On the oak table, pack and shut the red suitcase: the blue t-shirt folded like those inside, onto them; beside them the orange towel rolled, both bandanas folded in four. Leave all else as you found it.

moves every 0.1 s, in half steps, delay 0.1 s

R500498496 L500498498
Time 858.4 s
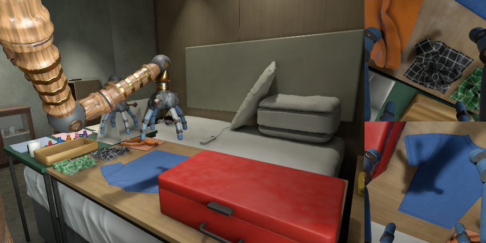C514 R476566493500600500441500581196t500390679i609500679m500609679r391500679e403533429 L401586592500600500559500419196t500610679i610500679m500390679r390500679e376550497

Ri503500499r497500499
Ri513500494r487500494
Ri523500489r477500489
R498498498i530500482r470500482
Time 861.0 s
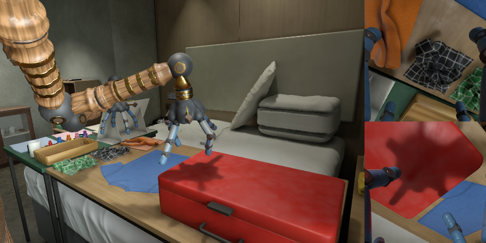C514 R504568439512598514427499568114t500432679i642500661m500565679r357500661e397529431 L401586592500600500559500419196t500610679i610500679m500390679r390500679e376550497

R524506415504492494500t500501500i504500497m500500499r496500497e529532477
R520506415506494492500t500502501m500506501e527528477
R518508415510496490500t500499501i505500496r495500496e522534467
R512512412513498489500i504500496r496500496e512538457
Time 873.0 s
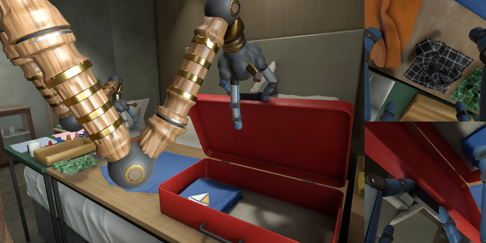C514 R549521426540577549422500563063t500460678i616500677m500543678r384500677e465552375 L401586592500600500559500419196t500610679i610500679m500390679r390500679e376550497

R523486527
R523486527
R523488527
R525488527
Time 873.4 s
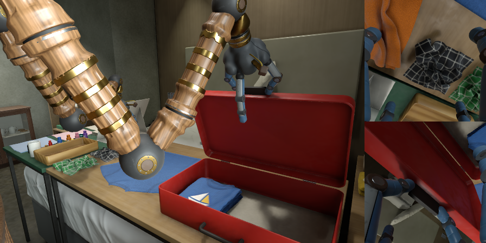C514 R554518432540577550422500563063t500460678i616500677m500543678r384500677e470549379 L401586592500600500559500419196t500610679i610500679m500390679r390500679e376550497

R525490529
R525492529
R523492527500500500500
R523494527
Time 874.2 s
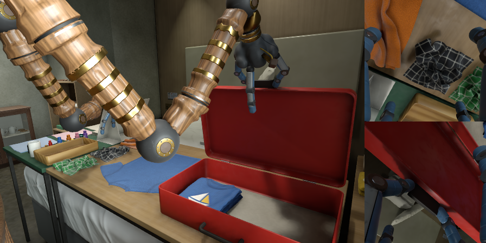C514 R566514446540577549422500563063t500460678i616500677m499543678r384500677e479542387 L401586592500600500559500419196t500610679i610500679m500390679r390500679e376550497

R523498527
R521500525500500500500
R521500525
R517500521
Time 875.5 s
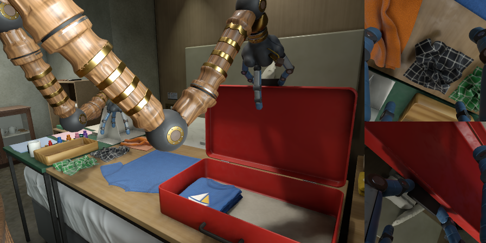C514 R574514456540578548422500563063t500460678i616500677m499543678r384500677e484537391 L401586592500600500559500419196t500610679i610500679m500390679r390500679e375550497

R506502506500500502500
R506502506500500502500
R506502508
R506502508500500502500
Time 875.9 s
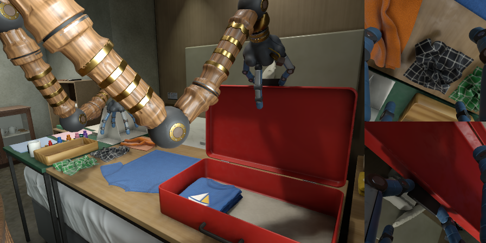C514 R575514457539579548422500563063t500460678i616500677m500543678r384500677e485536392 L401586592500600500559500419196t500610679i610500679m500390679r390500679e375550497

R506502506
R506502506500500502500e501492512
R506502506
R506502508500500502500
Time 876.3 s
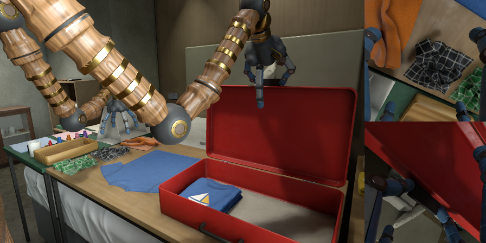C514 R577514459538580547422500563063t500460678i616500677m500543678r384500677e486534394 L401586592500600500559500419196t500610679i610500679m500390679r390500679e375550497

R504502506498500502500
R504502506
R506502508
R506502508500500502500
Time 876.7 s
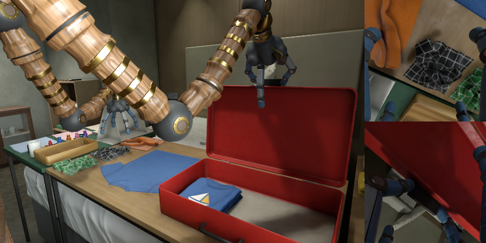C514 R578515461537581546422500563063t500460678i616500677m500543678r384500677e487532395 L401586592500600500559500419196t500610679i610500679m500390679r390500679e375550497

R504502506
R504504506
R504504506500500502500
R506504506
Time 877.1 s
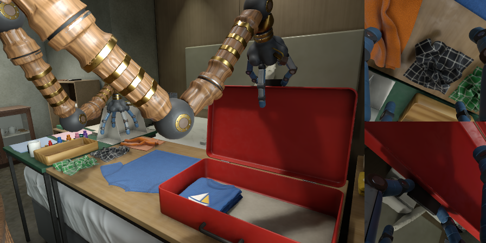C514 R580515463536582545422500563063t500460678i616500677m500543678r384500677e488531396 L401586592500600500559500419196t500610679i610500679m500390679r390500679e375550497

R496500496500500500500
hold
hold
hold
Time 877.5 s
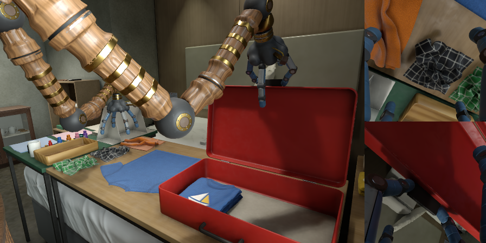C514 R579515463536582545422500563063t500460678i616500677m499543678r384500677e488531396 L401586592500600500559500419196t500610679i610500679m500390679r390500679e375550497

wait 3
R500502502
R502502504500500502500
R504504506
R504504508
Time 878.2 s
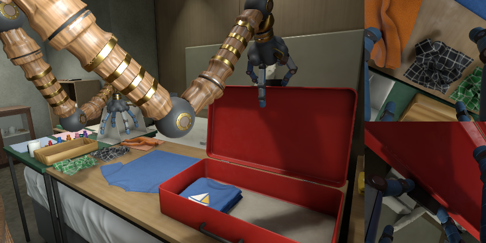C514 R580515464536582544422500563063t500460678i616500677m500543678r384500677e489530397 L401586592500600500559500419196t500610679i610500679m500390679r390500679e375550497

R504504508
R504504508500500502500
R504504506
R504504506
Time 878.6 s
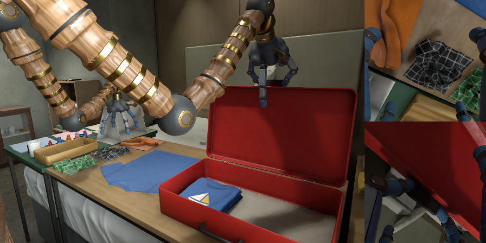C514 R582516466535583544422500563063t500460678i616500677m500542678r384500677e490529398 L401586592500600500559500419196t500610679i610500679m500390679r390500679e375550497

R504504508500500502500
R506506508
R504506508500500502500
R504504506t500526488m502463482
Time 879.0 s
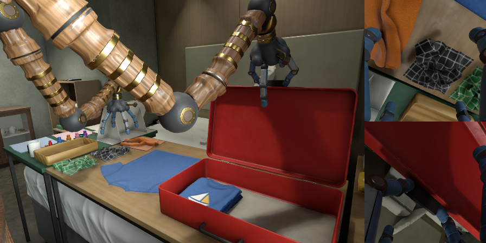C514 R583516468535583543422500563063t500460678i616500677m499542678r384500677e491527399 L401586592500600500559500419196t500610679i610500679m500390679r390500679e375550497

R504504506500500502500
R504506506
R504506506500500502500
R504506506
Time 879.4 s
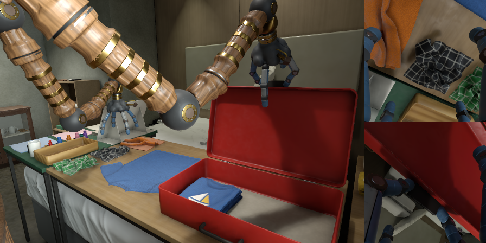C514 R585517469534584542422500563063t500460678i616500677m500542678r384500677e492526400 L401586592500600500559500419196t500610679i610500679m500390679r390500679e375550497

R504506506500500502500
R504506506
R504506506498500502500
R504506506
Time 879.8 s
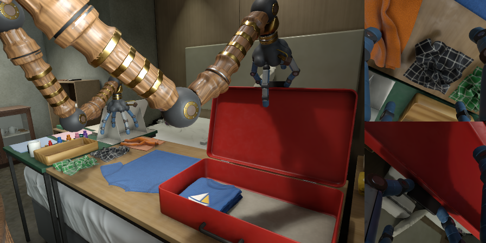C514 R586518471534585542423500563063t500460678i616500677m500542678r384500677e493524401 L401586592500600500559500419196t500610679i610500679m500390679r390500679e375550497

R504506506
R504506506500500502500
R506508508
R508508510
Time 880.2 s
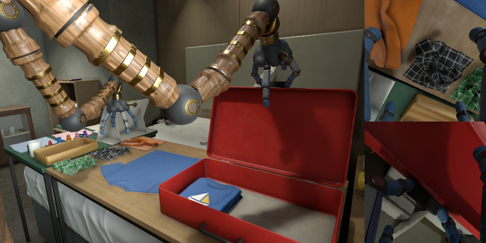C514 R587518473533586540423500564063t500460678i616500677m500542678r384500677e494522402 L401586592500600500559500419196t500610679i610500679m500390679r390500679e375550497

R508508510
R506508508498500502500
R506508508
R506510508
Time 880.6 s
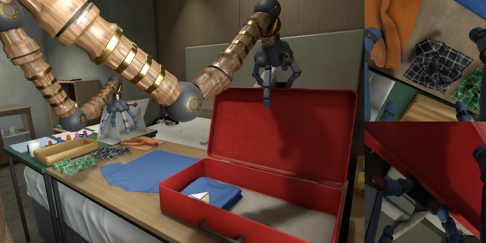C514 R589519475532586539423500564063t500460678i616500677m501542678r384500677e495520403 L401586592500600500559500419196t500610679i610500679m500390679r390500679e375550497

R506510508
R506510508500498502500
R506510508498498502500
R504512508
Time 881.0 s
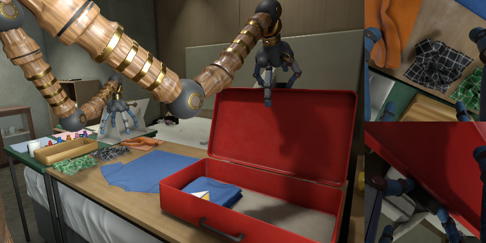C514 R591520477531587539423499563063t500460678i616500677m500542678r384500677e497518404 L401586592500600500559500419196t500610679i610500679m500390679r390500679e375550497

R504512508
R498498496500500500500
hold
hold
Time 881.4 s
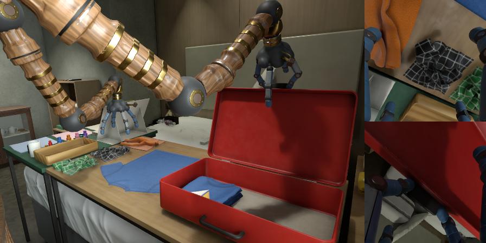C514 R591520477531587538423500563063t500460678i616500677m501542678r384500677e497518404 L401586592500600500559500419196t500610679i610500679m500390679r390500679e375550497

hold
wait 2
R498500498m500463482
R496500496
R494500494502498498500
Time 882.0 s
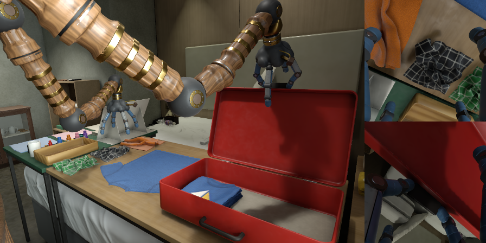C514 R590520476531587538423500564063t500460678i616500677m501542678r384500677e497518404 L401586592500600500559500419196t500610679i610500679m500390679r390500679e375550497

R494500492
R492500492502500498500
R492500492502500498500
R492500492502498498500
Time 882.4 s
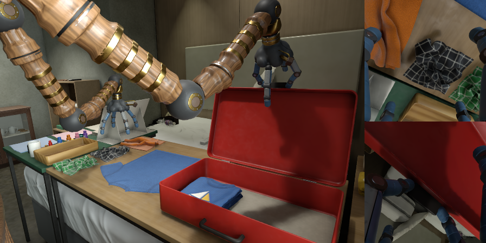C514 R589519475532586539423500564063t500460678i616500677m500542678r384500677e495521403 L401586592500600500559500419196t500610679i610500679m500390679r390500679e375550497

R494500492502498498500
R494502492502498498500
R494502494
hold
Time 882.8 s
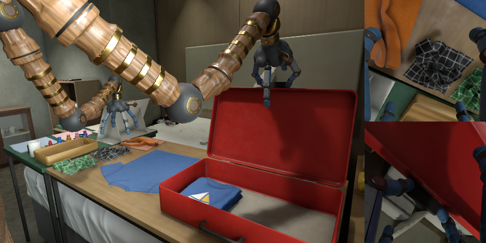C514 R588518473533585540422500563063t500460678i616500677m500542678r384500677e495522401 L401586592500600500559500419196t500610679i610500679m500390679r390500679e375550497

hold
hold
R500498498500500500500
hold
R500500498
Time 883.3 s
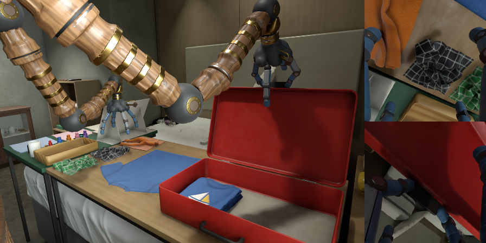C514 R588518473533586540422500563063t500460678i616500677m500542678r384500677e495522402 L401586592500600500559500419196t500610679i610500679m500390679r390500679e375550497

hold
Rt500516493m500476491
Rt500503499m500496499
Rt500499500m500501500
Rt500499500m500501500
Rt500499500m500501500
Rt500498500m500502500
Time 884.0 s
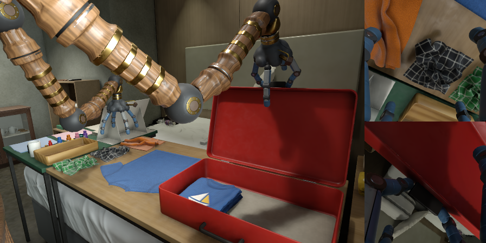C514 R588518473533585540422500563068t500457679i616500677m500545679r384500677e495522401 L401586592500600500559500419196t500610679i610500679m500390679r390500679e375550497

Rt500492500i510500495m500507500r490500495
Rt500484500i519500490m500515500r481500490
Rt500485500i519500489m500516500r481500489
Ri514500490m500514500r486500490
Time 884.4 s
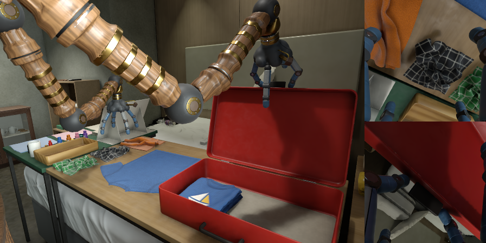C514 R588519473533585540422500563095t500442679i633500668m500557679r366500668e495522401 L401586592500600500559500419196t500610679i610500679m500390679r390500679e375550497

Rt500499500i509500493
Rt500503500i509500492r493500495
Ri507500494m501501500
Rm501499500r490500491
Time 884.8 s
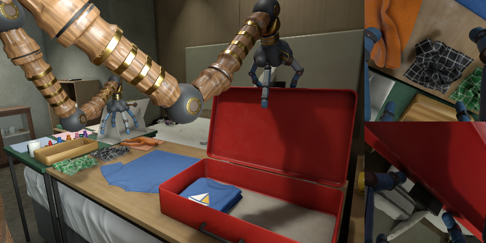C514 R588519473533585540422500563102t500442679i644500659m500564678r361500663e495522401 L401586592500600500559500419196t500610679i610500679m500390679r390500679e375550497

Rm501496500r493500494
hold
Rm500496500
Rt500501500m500499500
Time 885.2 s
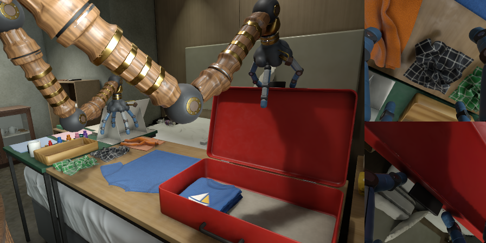C514 R588518473533585540422500563098t500443679i646500658m500560678r354500657e495522401 L401586592500600500559500419196t500610679i610500679m500390679r390500679e375550497

Rt500511497i496500503m500485497r503500502
Rt500519495i493500506m500474493r507500506
Rt500496501i501500499m500500501r499500499
Rt500489503
Rm500514504
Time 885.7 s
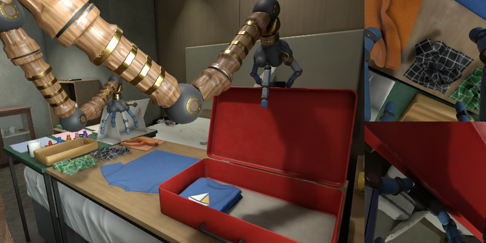C514 R588519473533585540422500563080t500450678i643500660m500549677r356500660e495522401 L401586592500600500559500419196t500610679i610500679m500390679r390500679e375550497

Rm500505501
Ri501500499m501502500
R498496496t500505500m501495500
R496488494t500510500m501489500
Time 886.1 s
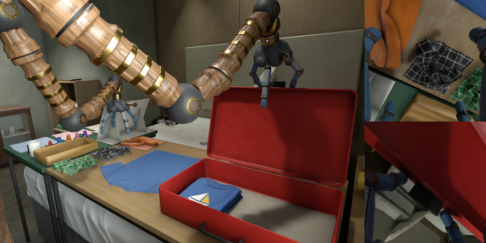C514 R588518473533585540422500563092t500445679i646500658m500556679r354500658e495522401 L401586592500600500559500419196t500610679i610500679m500390679r390500679e375550497

R490478490t500512500m500488500
R483464481t500512500m500488500
R473464469t500512500m500488500
R462480454498500504500t500504499i500500501m500495499
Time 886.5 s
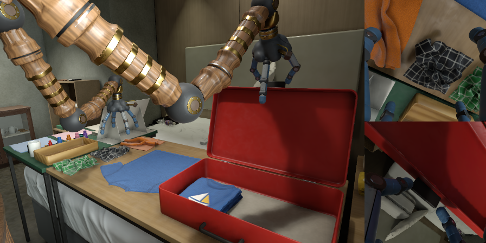C514 R584512470533585540422500563061t500461679i646500657m500541679r354500658e495522401 L401586592500600500559500419196t500610679i610500679m500390679r390500679e375550497

R458496452494500506500t500514494i495500504m500480492r505500504
R468500462t500503500i500500501m500496500r500500499
R477502475498500504500t500504499i499500501m500493498r501500501
R481502479498500504500t500494503i503500498m500507504r497500498e507504480
